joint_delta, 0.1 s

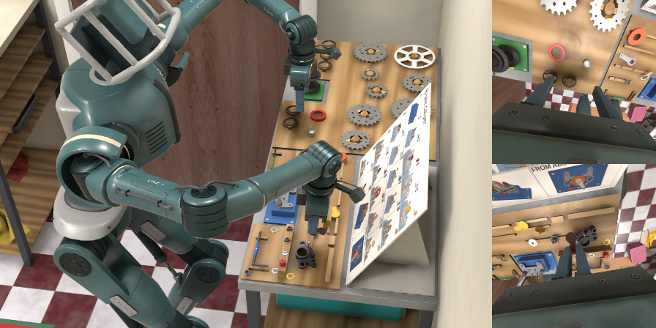R joints 105 31 -108 86 -71 83 -133, 493 -145 90, -11 2 -99, 7 -100 -3, 9. L joints 113 63 -111 112 -80 87 46, 417 292 111, 0 0 -100, -1 -100 0, 75. Torso joints 362. Base. Camera 630 -1411 1428, -16 73 -67, 98 17 -5

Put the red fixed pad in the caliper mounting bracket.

R538485486636449429662491 L499500500501499499500500
